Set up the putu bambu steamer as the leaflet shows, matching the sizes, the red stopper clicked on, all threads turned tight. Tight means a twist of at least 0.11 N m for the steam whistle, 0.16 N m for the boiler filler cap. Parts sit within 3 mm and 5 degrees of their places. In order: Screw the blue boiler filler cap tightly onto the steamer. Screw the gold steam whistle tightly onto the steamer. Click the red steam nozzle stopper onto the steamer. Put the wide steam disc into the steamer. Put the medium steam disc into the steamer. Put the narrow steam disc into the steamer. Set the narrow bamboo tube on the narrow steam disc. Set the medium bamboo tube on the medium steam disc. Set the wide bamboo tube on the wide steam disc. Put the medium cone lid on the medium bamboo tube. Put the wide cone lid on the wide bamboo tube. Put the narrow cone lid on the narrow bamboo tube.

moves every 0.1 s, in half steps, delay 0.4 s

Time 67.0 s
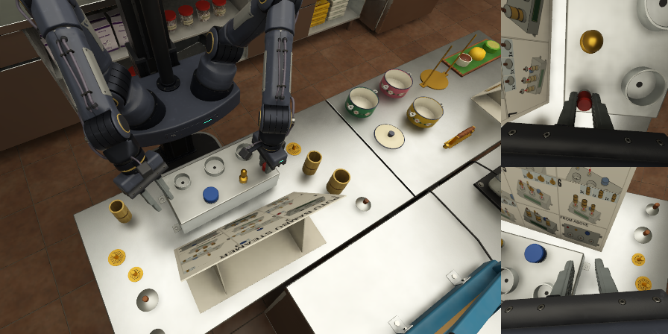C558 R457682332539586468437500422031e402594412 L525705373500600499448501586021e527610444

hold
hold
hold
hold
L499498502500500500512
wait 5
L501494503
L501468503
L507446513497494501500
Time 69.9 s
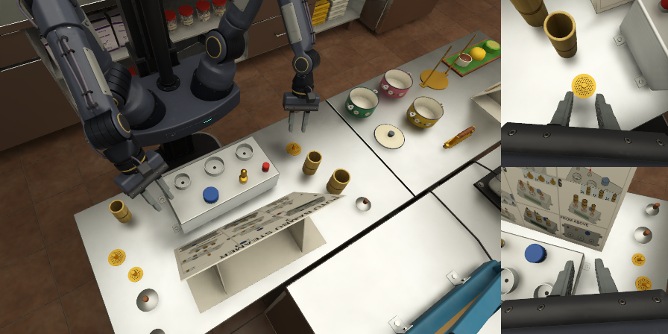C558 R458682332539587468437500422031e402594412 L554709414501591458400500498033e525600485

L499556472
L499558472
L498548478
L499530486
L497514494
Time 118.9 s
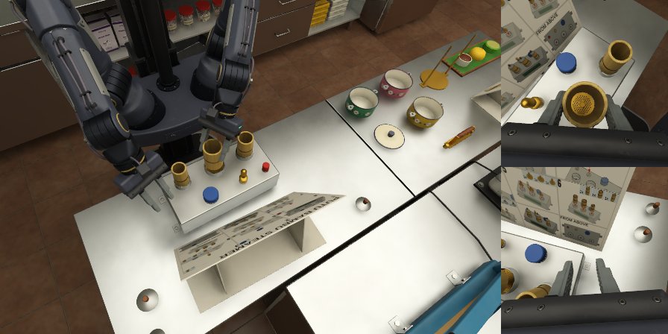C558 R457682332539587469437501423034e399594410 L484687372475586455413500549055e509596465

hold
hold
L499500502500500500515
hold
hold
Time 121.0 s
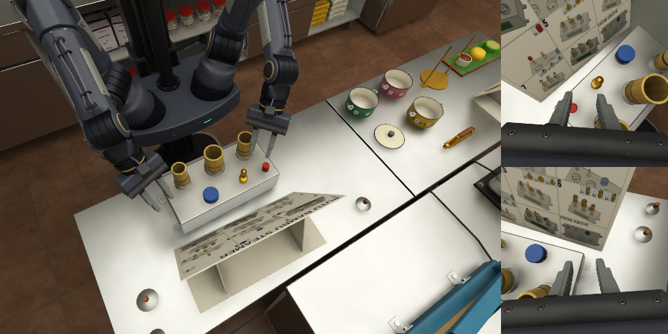C558 R457682332539587469437501423034e399594410 L522681370484586452405500531034e516597468

L626528494496476498500
L620528493496478498500
L621530491496478500500e552540467
L621532491494478499500
L622538490494478499500
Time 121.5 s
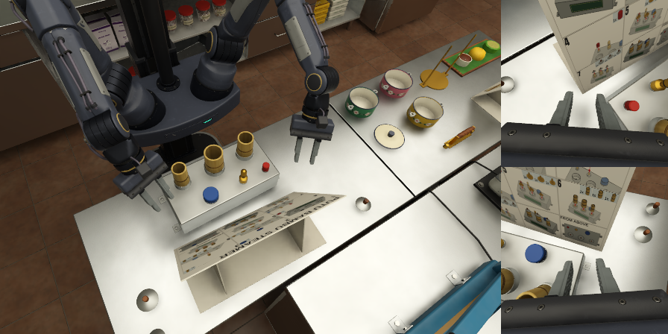C558 R457682332539587469437501423034e399594411 L555688369494586449401500511034e524602460

L615542486494478499500
L606550481496482500500
L592552478496486500500
L559544480496492500500
L529534484498496499500
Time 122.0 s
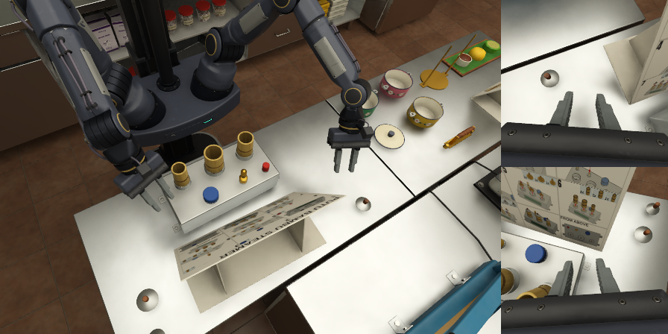C558 R457681332539587469437501423034e399594411 L589697366506584446400500490034e539616449

L508516490
hold
hold
L497498501
L498502499
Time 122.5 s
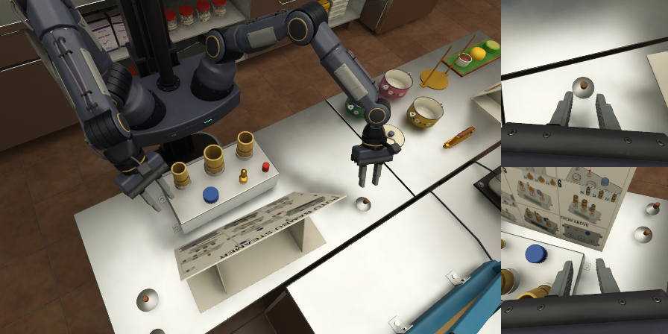C558 R458682332539587469437501423034e399594411 L606708361510582444402500482034e547627442

L500516488
L501532478
L504548468
L505550466498500499500
L504540472
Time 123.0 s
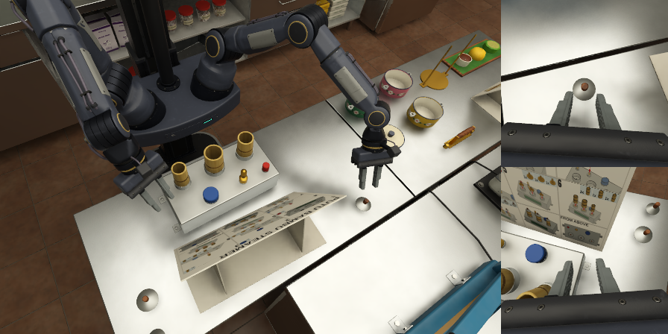C558 R457682332539587469437501423034e399594411 L606709361510582444402500482034e547628442

L501526482
L499510493
hold
hold
L499498502500498500473
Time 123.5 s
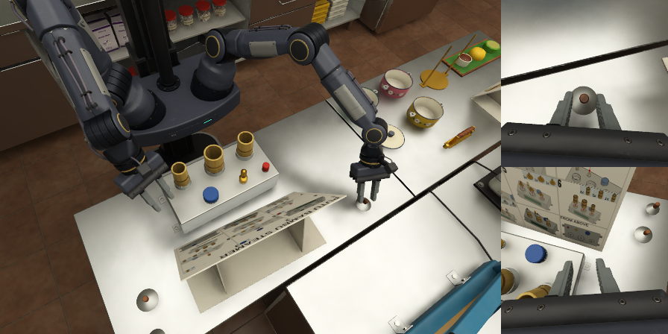C558 R458682332539587469437501423034e399594411 L608720353510582444402500482034e550638435

hold
L499498502500500500500
hold
hold
hold
hold
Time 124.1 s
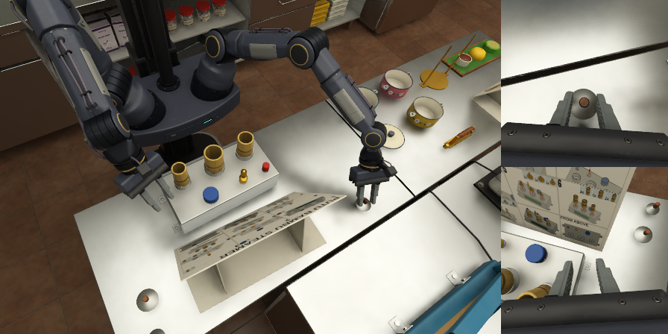C558 R457682332539587469437501423034e399594411 L608722352511582444402500481034e550640434

L497500501
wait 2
L493480508
L486456517500502500500
L464428528500506500500
L435418535502510501500
L413418539502514501500
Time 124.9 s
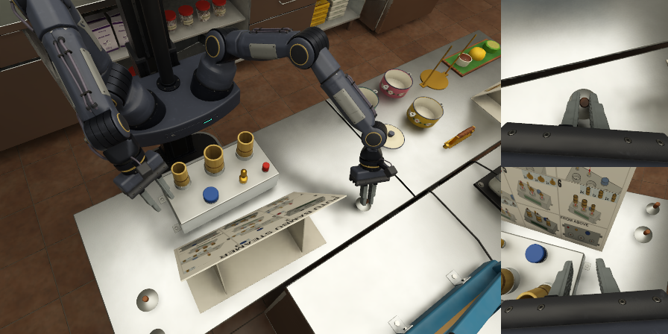C558 R458682332539587469437501423034e399594411 L608721352511582444402500481014e550640434

L402428537502516501500
L395434538502518501500
L393438537503518499500
L391442536502518501500
L388444537502518501500
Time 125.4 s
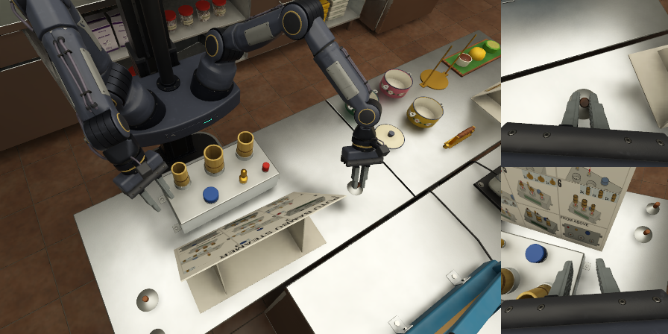C558 R457682332539587469437501423034e399594411 L594704360507582444401500488013e543623443

L389448535502518501500
L387448536500520500500
L388450534500520500500
L387450536499518502500
L385452535499518502500
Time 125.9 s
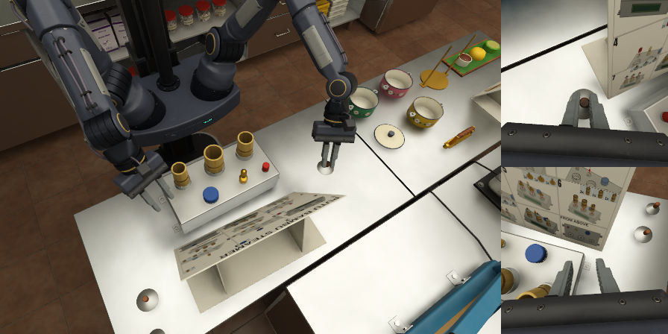C558 R457682332539587469437501423034e399594411 L567689369498583444400500504013e530606458

L387456536499518502500
L385460535500518500500
L382466536499518502500
L388480534499516502500
L400496532499512502500
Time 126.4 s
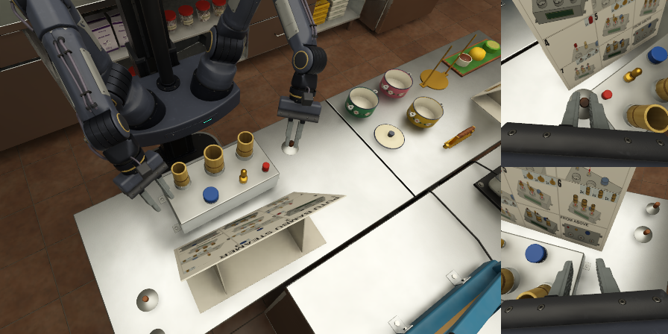C558 R457682332539587469437501423034e399594410 L538677377489583445402500520013e519597475

L430514523
L465524513
L488518505500502500500
L496506503
hold
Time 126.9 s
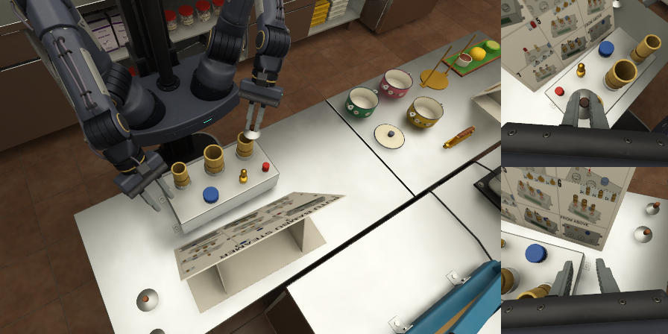C558 R457682332539587469437501423034e399594410 L510672386482582446405500532013e515596490

hold
L499508502
L500518500500498500500
L500524500
L499520502
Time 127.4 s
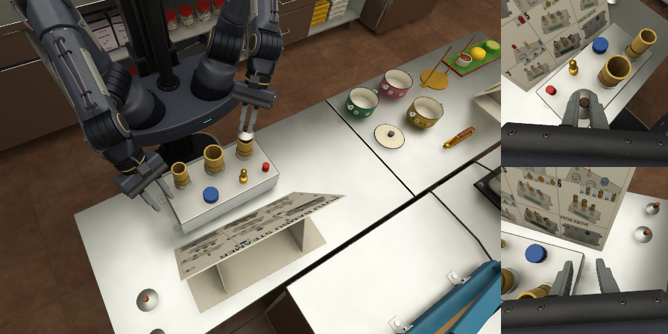C558 R457681332539587469437501423034e399594410 L508676387481582446406500533013e515596490

L499512502
hold
hold
hold
hold
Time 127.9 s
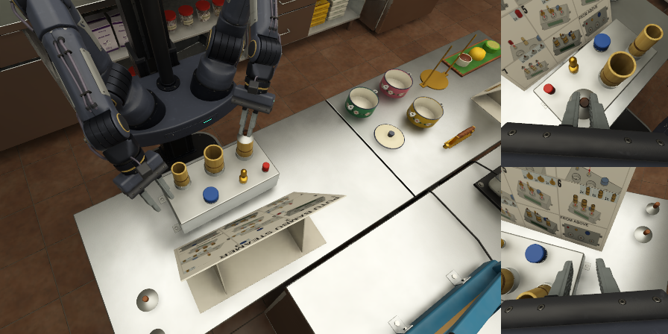C558 R457682332539587469437501423034e399594410 L508680387481582446405500532013e515596488

L499498502500500500513
hold
hold
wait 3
R495504493 L502488505
R487512474 L503470511
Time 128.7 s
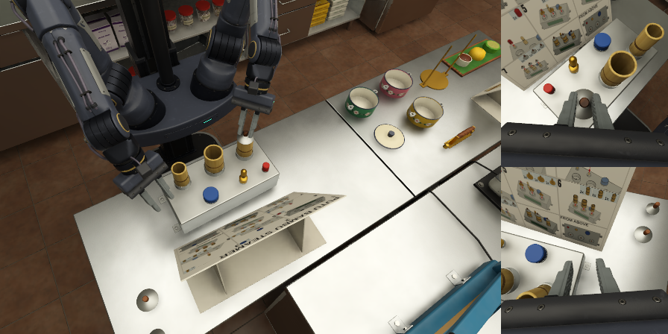C558 R457682332539587469437501423034e399594410 L508680386481582446405500532027e515596488

R476524448 L518452521500498500540
R465536423498500499500 L542438537503492499540
R456546405 L571442546507486499540
R455548400496500498500 L591462550510484499540
R457550403 L598486545508484498540
R457550403497500496500 L596498541508484498527
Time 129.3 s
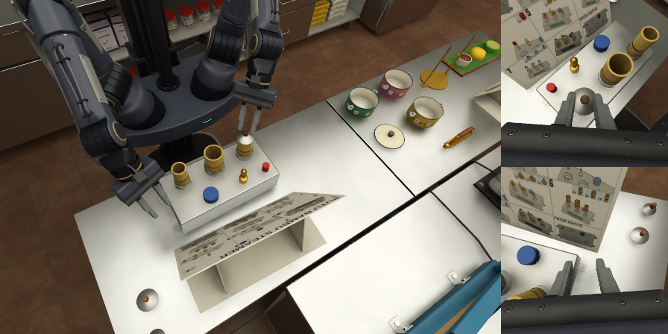C558 R455684327539587469437501423034e402595407 L509675388482582446405500532026e515597492

R459554404497500496500 L583502536506488497500
R465554410496500498500 L557504525504494497500
R476548427 L531502515
R489536453
R496522477498500499500
